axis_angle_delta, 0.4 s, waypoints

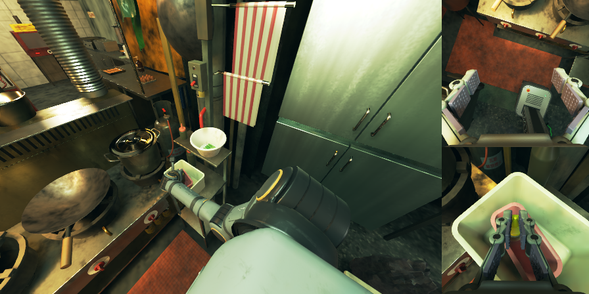R 629 -354 120, 52 -57 -64, -74 -67 0, 10. L 424 345 545, 41 15 -90, 31 -95 -2, 106. Camera 102 -66 823, 44 -59 -68, -80 -60 0

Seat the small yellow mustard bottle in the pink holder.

right position: -0.1 0.0 -1.4; rotation: 0.81 0.19 0.55 0.2; gripper: 0.0
left position: 0.0 0.0 0.0
